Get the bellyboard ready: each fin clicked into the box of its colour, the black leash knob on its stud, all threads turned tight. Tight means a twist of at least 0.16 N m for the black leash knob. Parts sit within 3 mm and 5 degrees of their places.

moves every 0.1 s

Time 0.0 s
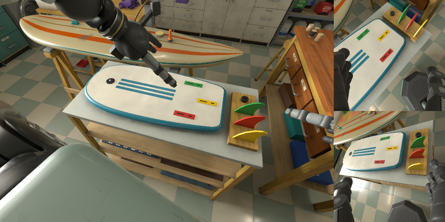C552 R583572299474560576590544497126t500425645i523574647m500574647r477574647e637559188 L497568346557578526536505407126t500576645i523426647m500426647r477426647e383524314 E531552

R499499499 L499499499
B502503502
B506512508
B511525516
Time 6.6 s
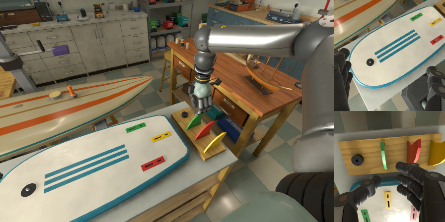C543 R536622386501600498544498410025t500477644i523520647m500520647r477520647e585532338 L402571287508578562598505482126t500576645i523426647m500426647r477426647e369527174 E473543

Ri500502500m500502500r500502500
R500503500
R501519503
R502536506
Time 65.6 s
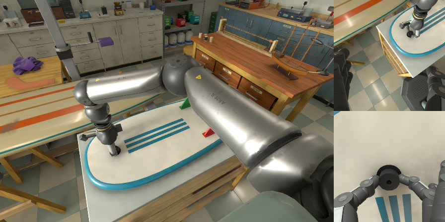C543 R443648350500600500470500595028t500475645i523589640m500521646r477577645e511553338 L402571287508578562598505482126t500576645i523426647m500426647r477426647e370527174 E473543

Rt500499500m500500501
Rm500501500
hold
Rt500500499m500500499
Rt500497500i500501499m500503500r500502499
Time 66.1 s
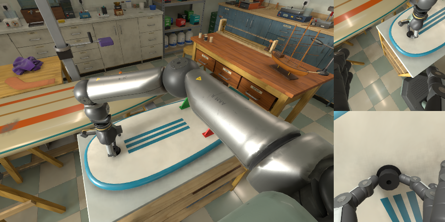C543 R443648350501600500480500598033t500473645i523589640m500524646r477577645e511554338 L402571287508578562598505482126t500576645i523426647m500426647r477426647e370527174 E473543

Rt500494500i500505496m500506500r500509496
Rt500494500i500508494m500506500r500516491
Rt500497500i500510492r500514492
R502499499500497500500i500509493r500512492
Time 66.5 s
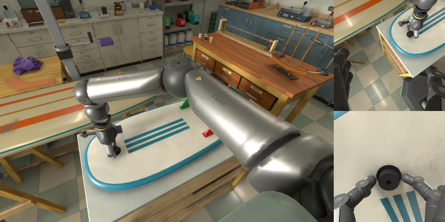C543 R443648350501600500479500598044t500468645i523597634m500530646r477592637e511554338 L402571287508578562598505482126t500576645i523426647m500426647r477426647e370527174 E473543

R502499499500478500500i500506495r500509493e497493499
R501499500500457500500r500508494
R501499499499447500500i500501499
R501499499499446500500i500503498r500503497e494485496
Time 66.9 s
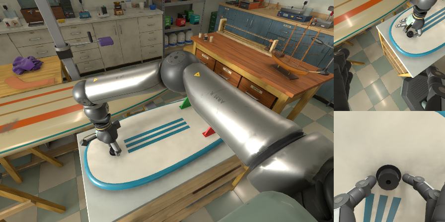C543 R443648350501600500425501566044t500468645i523600631m500530646r477602630e510549337 L402570287508578562598505482126t500576645i523426647m500426647r477426647e370527174 E473543

R502499500500445501500r500501499
R502499500500445501500i500502498r500501499
R502499500499446500500
R502499499499446500500e491486493
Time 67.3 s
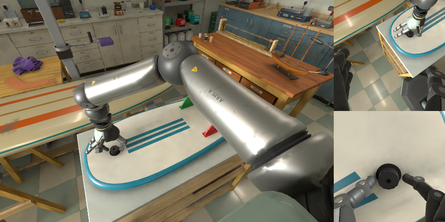C543 R443648350500600500401500490044t500468645i523603629m500530646r477602629e509543336 L402571287508578562598505482126t500576645i523426647m500426647r477426647e370527174 E473543

R501499499500446500500
R501499500500446500500e496492496
R502499499500446500500e498497498
R502499499499446500500e499499499
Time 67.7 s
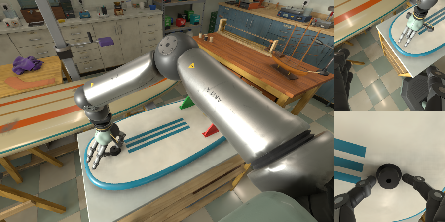C543 R443648350500600501440501420044t500468645i523603629m500530646r477603629e507538335 L402571287508578562598505482126t500576645i523426647m500426647r477426647e370527174 E473543

R501499500499446500500e498501499
R501499500500446500500e499503500
R501499500500446500500e499503500
R502499499499445500500
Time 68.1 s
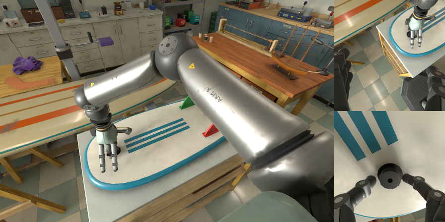C543 R443648350500600500519500402044t500468645i523603629m500530646r477603629e507539335 L402571287508578562598505482126t500576645i523426647m500426647r477426647e370527174 E473543

R501499499499446500500e499499499
R501499500500447501500e500504501
R502500500500446501500e499503500
R502500500500446500500e497500498
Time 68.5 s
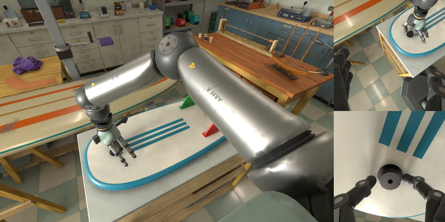C543 R443648350500600500585500447044t500468645i523603629m500530646r477603629e507538334 L402571287508578562598505482126t500576645i523426647m500426647r477426647e370527174 E473543

R501499499500446500500e496501498
R501498499499446500500e498501499
R501499499499446500500e498502499
R501499500500446500500e499504500
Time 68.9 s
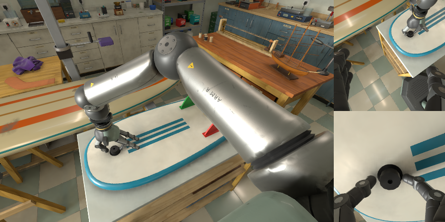C543 R443648350500600500596500527044t500468645i523603629m500530646r477603629e507538334 L402571287508578562598505482126t500576645i523426647m500426647r477426647e370527174 E473543

R501499500500447501500e499502500
R502499500499447500500e498501499
R502499499499445500500
R501500499500448500500
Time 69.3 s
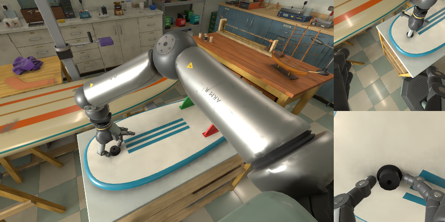C543 R443648350501600499547500588044t500468645i523603629m500530646r477603629e506537334 L402571287508578562598505482126t500576645i523426647m500426647r477426647e370527174 E473543

R501499500500468501500
R502499499
R502499500500499500500
Rt500501500m500499500
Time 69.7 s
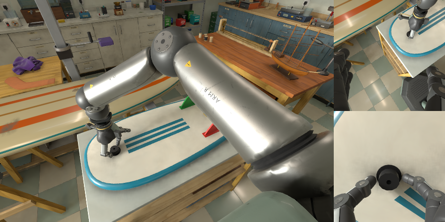C543 R443648350500600500530500595044t500468645i523603629m500530646r477603629e505535333 L402571287508578562598505482126t500576645i523426647m500426647r477426647e370527174 E473543

R501499499t500505500m500496500
Rt500508500m500492500
Rt500511500m500490500
Rt500503499i500499501m500496499
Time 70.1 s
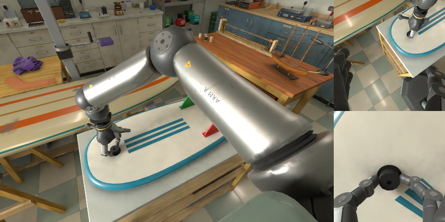C543 R443648350500600500530500595031t500475645i523603629m500524647r477603629e505535333 L402571287508578562598505482126t500576645i523426647m500426647r477426647e370527174 E473543

Rt500509497i500496504m500486495r500496503
Rt500517494i500494505m500473489r500494505
Rt500522491i500494505m500468485r500494505
Ri500494505m500469486r500494505
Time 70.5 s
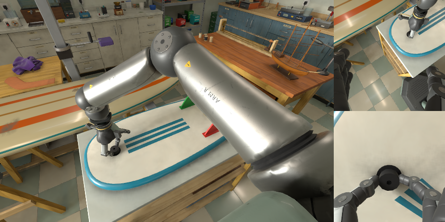C543 R443648350500600500530500595028t500476644i523597634m500522645r477597634e505535332 L402571287508578562598505482126t500576645i523426647m500426647r477426647e370527174 E473543

Rt500523491i500494505m500468485r500494505
Ri500493505r500493505
Rr500493504
Rr500493504
Ri500496503r500493504
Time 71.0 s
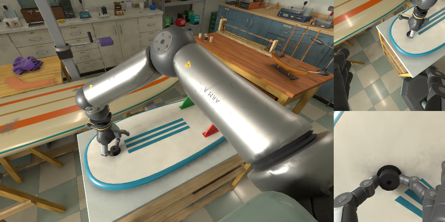C543 R443648350500600500530500595028t500476644i523590639m500522645r477588640e505535332 L402571287508578562598505482126t500576645i523426647m500426647r477426647e370527174 E473543

Ri500495503r500493504
R502498500i500497502r500493504
R503497499
Ri500499500r500496502
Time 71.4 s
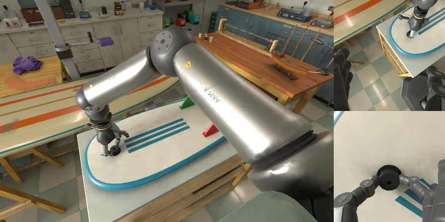C543 R443648350500600500530500595028t500476644i523586642m500522645r477580644e506535333 L402571287508578562598505482126t500576645i523426647m500426647r477426647e370527174 E473543

Ri500500499
Ri500499500
Ri500496502
R503498499500512500500t500529487i500494503m500459478
